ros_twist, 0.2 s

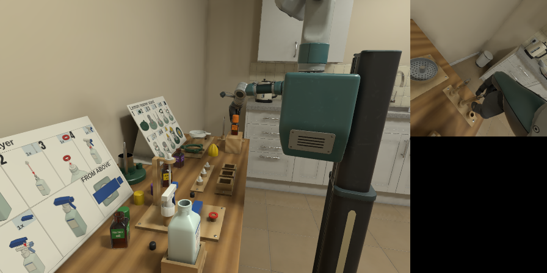R 434 -652 125, 1 0 -100, 49 -87 0, 8, tips 15 31 124, 15 63 125, 7 44 74, -10 40 66, -21 39 60. Base. Camera 73 730 420, 35 -90 -27, -93 -37 3

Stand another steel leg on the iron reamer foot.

twist: {linear: {x: 0.000, y: 0.000, z: 0.000}, angular: {x: 0.00, y: 0.00, z: 0.00}}
gripper: {position: 0.003}
thumb: {thumb_x: 0.000, thumb_y: 0.008, thumb_z: 0.000}
index: {index_x: 0.003, index_y: -0.014, index_z: 0.000}
middle: {middle_x: 0.000, middle_y: 0.000, middle_z: 0.000}
ring: {ring_x: 0.000, ring_y: 0.000, ring_z: 0.000}
little: {little_x: 0.000, little_y: 0.000, little_z: 0.000}
cmd_vel: {linear: {x: 0.000, y: 0.000}, angular: {z: 0.00}}
